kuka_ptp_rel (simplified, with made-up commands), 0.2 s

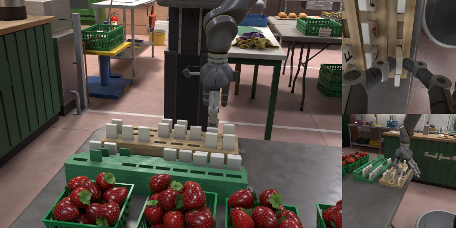R joints -68 74 -45 122 88 50 112, 431 155 84, 2 0 -100, -100 -3 -2, 8, tips 0 -17 176, 30 117 164, 0 14 178, -30 118 163. Torso joints 924. Base. Camera 1423 217 500, -91 -18 -38, -20 98 2

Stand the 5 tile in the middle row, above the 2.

PTP_REL {A1 -0.17, A2 -3.26, A3 -3.12, A4 1.65, A5 -5.02, A6 1.53, A7 0.91}
GRIP(0.0)
SET_ring({ring_x 0.0, ring_y -2.6, ring_z 1.9})
SET_torso({t1 0.8})
